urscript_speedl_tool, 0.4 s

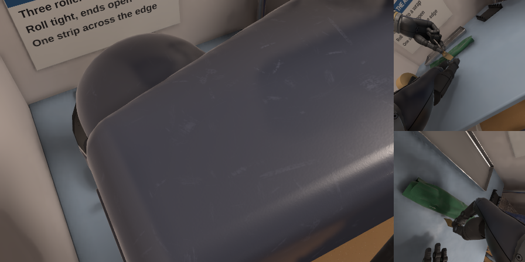R -58 726 610, 43 83 -36, -3 41 91, 0, tips 15 40 125, 24 48 125, 8 49 127, -10 43 56, -22 41 51. L 16 793 458, -8 98 16, 43 18 -89, 29, tips 56 -104 74, 27 -143 96, 4 -153 102, -18 -145 97, -40 -123 85. Base. Camera 1643, -3 78 62, 100 3 0

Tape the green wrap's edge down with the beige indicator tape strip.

speedl(in_tool([0.003, 0.023, -0.009, -0.01, 0.00, 0.02]), a=5) # right
rq_move(255) # right
set_thumb([0.000, 0.000, 0.000]) # right
set_index([0.000, 0.000, 0.000]) # right
set_middle([0.000, 0.000, 0.000]) # right
set_ring([0.000, 0.000, 0.000]) # right
set_little([0.000, 0.000, 0.000]) # right
speedl(in_tool([0.000, 0.000, 0.000, 0.00, 0.00, 0.00]), a=5) # left
rq_move(177) # left
set_thumb([0.000, 0.000, 0.000]) # left
set_index([0.000, 0.000, 0.000]) # left
set_middle([0.000, 0.000, 0.000]) # left
set_ring([0.000, 0.000, 0.000]) # left
set_little([0.000, 0.000, 0.000]) # left
set_base([0.000, 0.000, 0.000])
